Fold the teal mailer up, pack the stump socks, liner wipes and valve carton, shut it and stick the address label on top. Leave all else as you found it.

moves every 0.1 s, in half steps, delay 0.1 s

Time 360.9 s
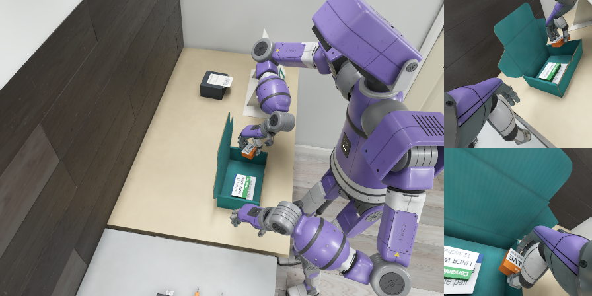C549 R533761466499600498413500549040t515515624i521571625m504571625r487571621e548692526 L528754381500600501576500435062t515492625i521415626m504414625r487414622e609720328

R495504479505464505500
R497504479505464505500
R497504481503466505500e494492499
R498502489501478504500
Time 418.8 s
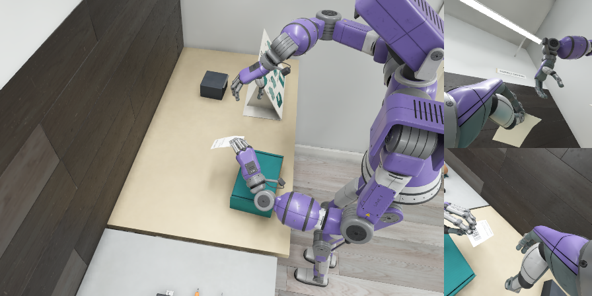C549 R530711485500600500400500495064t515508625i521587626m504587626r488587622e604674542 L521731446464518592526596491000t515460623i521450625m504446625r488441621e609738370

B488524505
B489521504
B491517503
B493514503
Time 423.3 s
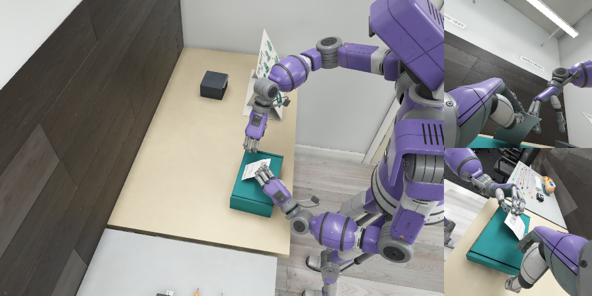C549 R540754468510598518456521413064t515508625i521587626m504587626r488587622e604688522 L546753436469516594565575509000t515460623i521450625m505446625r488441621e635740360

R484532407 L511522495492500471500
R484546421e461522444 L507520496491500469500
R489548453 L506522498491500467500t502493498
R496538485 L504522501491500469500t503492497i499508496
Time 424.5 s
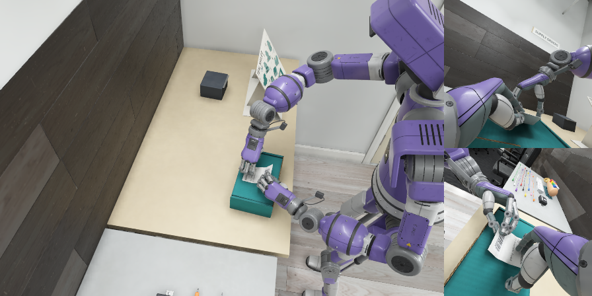C549 R537763451508598516456518412061t515507625i521583625m504584625r488587622e597694510 L549761435477533591586551503000t515461623i522449625m505445625r488440621e636738351

Ri499509500m500507501 Lt500503500i500497499m500497500r500497500
Rm500508501 Lt500507500i500492500m500494500r500494500
Ri500510500 Lt500512501i500489501m500492500r500494501
Rm500508502 Lt500513501i500490501r500496501
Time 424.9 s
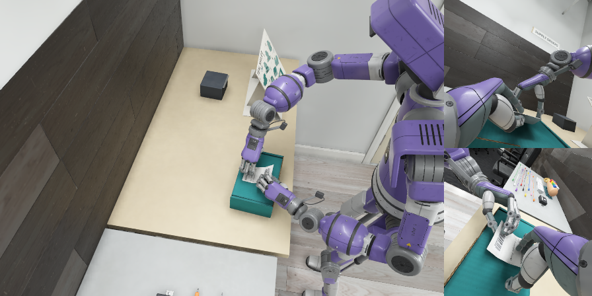C549 R537763451508598516456518412062t515507625i521584625m504585624r488587622e597694510 L549761435477533591586551503011t514466623i522441625m505439625r488433621e636738351

Rm500508502 Lt501512501m499497500r500500501
Ri499511500m500509502 Lt502509501r500502500
Lt503507501r500503500
Ri499512500 Lt504506501
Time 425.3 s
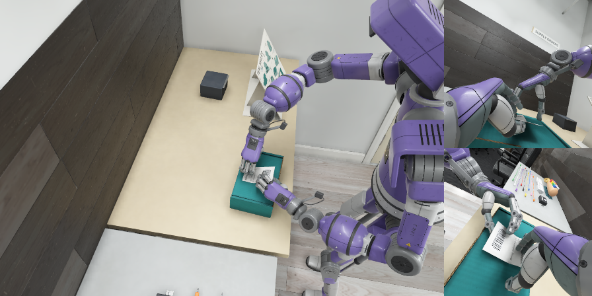C549 R537763451508598516457518412063t515507625i521585626m504585625r488587622e597694511 L548761435476533591586551503024t512475624i522436625m504436625r488434622e636738351

Lt505505501
Ri499511499m500509502 Lt505503501
hold
Ri499511498m500509501 Lt505502501
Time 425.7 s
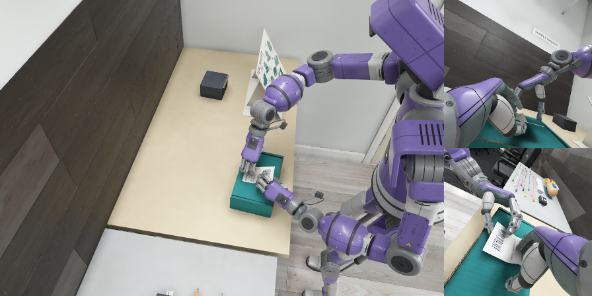C549 R537763451508598516457518412064t515507625i521586626m504586625r488587622e597694511 L548761435476533591586551503025t514476624i522436625m504436625r488435622e636738351

Lt504501501
Lt504501501
L502500501t500498500
R502518501505500496500i500507500m499510502 L506500498t498495499
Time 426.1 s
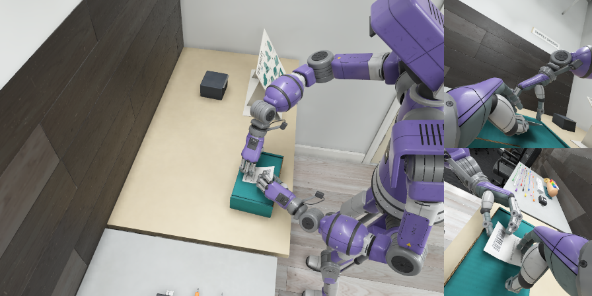C549 R537763451508598516456518412065t515507625i520590625m504586625r488587622e597694511 L549760435477533591586551503025t518476625i522436625m504436625r488435622e637738351

Ri500506500 L507500496t497495499
Ri501505500 L509502495
Rm499510501 L513502494
Ri501504500 L517500495
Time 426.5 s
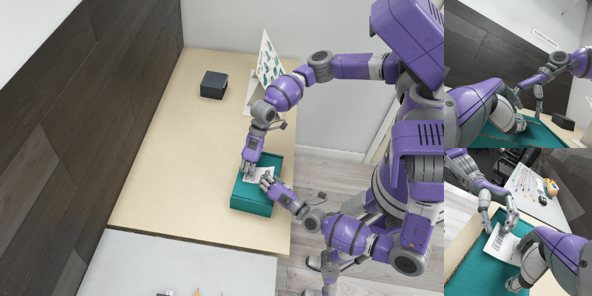C549 R537763451507598516456518412065t515507625i520589625m504586625r488587622e597694511 L552761434477533591586551503021t515471624i522436625m504436625r488435622e639737350

Ri501503500 L521500494
Rm499510501 L521502492
Ri501503500 L513500494
Ri501502500m499511501
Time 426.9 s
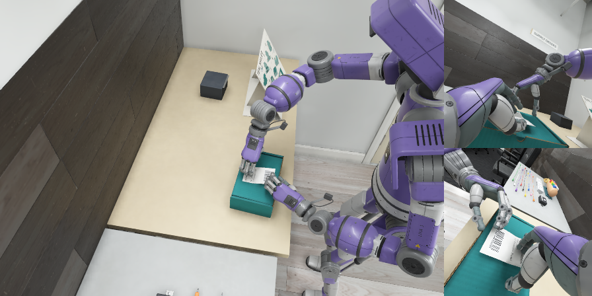C549 R537763451507598516456518412065t515507625i520589625m504586625r488587622e597694511 L556760433477533591586551503021t515471624i522436625m504436625r488435622e643736349

hold
Ri501501500
hold
Ri501500500 L498502501
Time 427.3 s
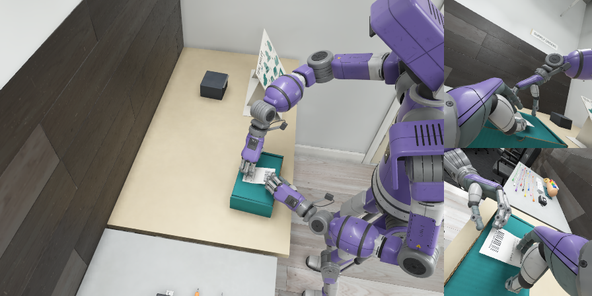C549 R537763451507598516456518412065t515507625i521589625m504586625r488587622e597694511 L556760433477533591586551503021t515471624i522436625m504436625r488435622e643736349

R503508503 L504490486t500506500i499494500m500493500r500493500
R503492503i502500501 L518470460501500502500t500512500i499488500m500488500r500489500
R520484496i501499501 L521460436501500504500t500516500i500484500m500484500r500486500
R551486483i499498500 L512462424504500507500t500515500i500485500m500485500r500485500
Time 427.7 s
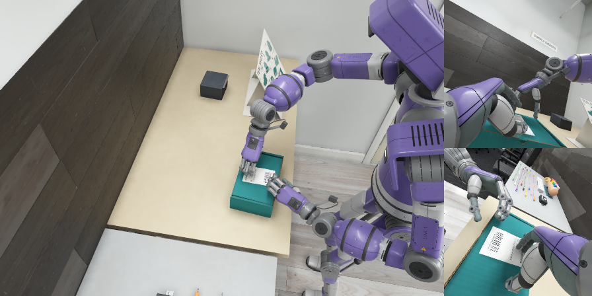C549 R538761451509598518457520412070t515507625i522589626m503596626r488587622e597693512 L559755425476533591585553504043t515482624i521424626m504424625r488424622e647732341

R555504482m500494500 L501466423505500511500e517472458
R529526492m501491499 L497470422503500512500e515474465
R506528498m501492499 L495470423503500510500e511474466
Rm500496500 L492470421503500510500
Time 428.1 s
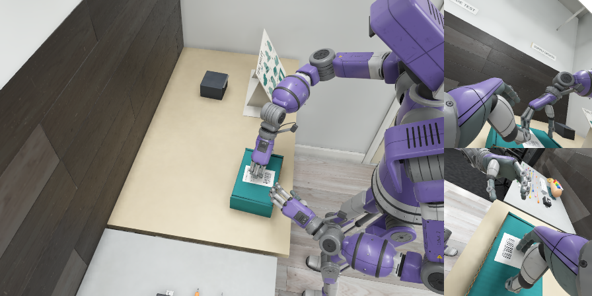C549 R545763448508598518457520412065t515507625i521587625m504589625r488587622e599695514 L558747408474528592580559505062t515492624i521415625m504414625r488414622e650725332

R504504505m500497501 L495478439502500508500
R504488505 L497490474
R518482499 L499498496502500501500
R548486486
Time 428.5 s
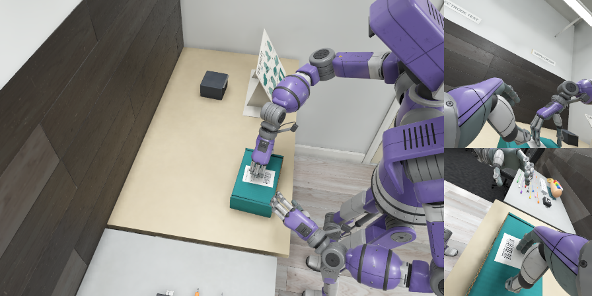C549 R547761448509598518457520412064t515507625i521587625m504586626r488587622e600694515 L558744400473526593578562506062t515492624i521415625m504414625r488414622e651723328

R554506485m500501500
R529526494e507508504
R508528498
R500514500
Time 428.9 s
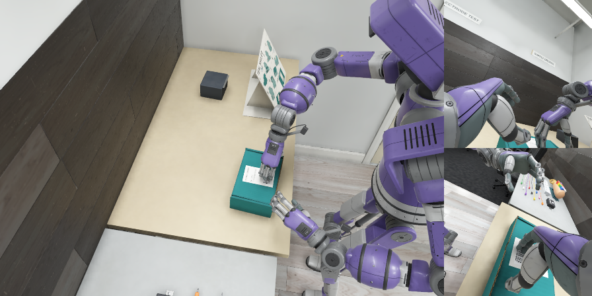C549 R554763446509598518457520412063t515507625i521586625m504585625r488587622e602695517 L558744400473526593578562506062t515492624i521415625m504414625r488414622e651723329

R501490504t500493499i500508500m500509500r500507500
R503450510t500490500i500514500m500515500r500510500
R506424521500504500500t500492500i500510500m500511500
R516432541495514504500i500503500m500503500
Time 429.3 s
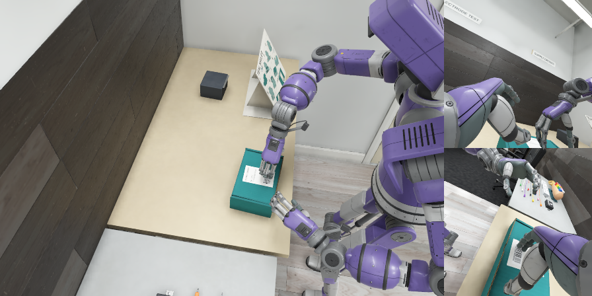C549 R555754448509598518456520413084t515499625i521598625m504598625r487596622e603690520 L558744400473526593578562506062t515492624i521415625m504414625r488414622e651723329

R524454554491522507500i500498500
R528466561490528507500m500498500
R530472562488530508500 L500502500
R530476560488530508500
